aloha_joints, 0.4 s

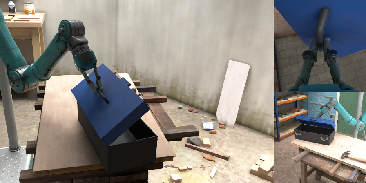R joints 45 29 108 -10 -96 33, 768 -524 239, 32 -57 -75, 95 20 25, 10. Camera 677 -1425 627, 23 89 -40, 97 -23 5
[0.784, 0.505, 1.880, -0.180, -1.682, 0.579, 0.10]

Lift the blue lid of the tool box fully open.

[0.921, 0.418, 1.994, 0.045, -1.610, 0.629, 0.09]
